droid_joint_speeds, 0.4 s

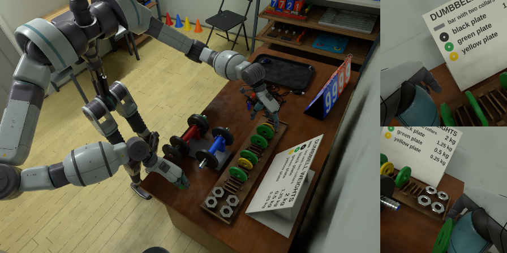R joints 55 60 -72 122 25 -61 76, 575 -195 127, 1 14 -99, 100 -3 1, 57, tips 21 6 154, 21 110 155, 9 56 79. L joints 40 38 -26 92 39 -67 24, 763 295 139, -2 -15 -99, -100 2 1, 73, tips 21 5 153, 22 -121 154, 9 -55 92. Torso joints 551. Base. Camera 990 -549 1090, -42 50 -75, 82 56 -9

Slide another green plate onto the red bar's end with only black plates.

[-0.25, -0.01, -0.10, 0.35, -0.42, -0.25, 0.31, 0.66, 0.000, 0.000, 0.000, 0.000, 0.000, 0.000, 0.000, 0.000, 0.000, 0.07, -0.04, -0.02, -0.14, 0.02, 0.04, -0.07, 0.39, 0.000, 0.000, 0.000, 0.000, 0.000, 0.000, 0.000, 0.000, 0.000, 0.000, 0.000, 0.000, 0.000]
